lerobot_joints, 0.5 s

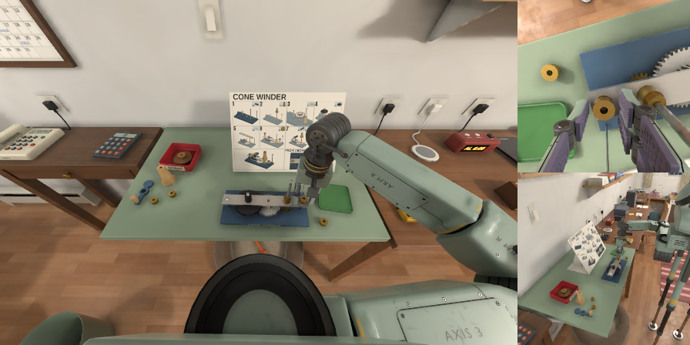R joints 91 95 -76 133 -77 97 -122, 536 -139 79, 0 0 -100, 25 97 0, 33. Torso joints 576. Base. Head 1 49. Camera 234 1 543, 66 1 -75, 1 -100 0
{"j1.pos": 91.3, "j2.pos": 95.0, "j3.pos": -75.9, "j4.pos": 133.1, "j5.pos": -76.7, "j6.pos": 96.7, "j7.pos": -122.3, "grip.pos": 28, "t1.pos": 576.0, "forward.pos": 0.0, "left.pos": 0.0, "turn_left.pos": 0.0, "pan.pos": 0.8, "tilt.pos": 48.9}

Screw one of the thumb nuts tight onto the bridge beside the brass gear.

{"j1.pos": 90.3, "j2.pos": 91.2, "j3.pos": -74.3, "j4.pos": 133.0, "j5.pos": -78.2, "j6.pos": 100.4, "j7.pos": -163.6, "grip.pos": 14, "t1.pos": 575.9, "forward.pos": -0.1, "left.pos": 0.0, "turn_left.pos": 0.0, "pan.pos": 0.8, "tilt.pos": 48.9}
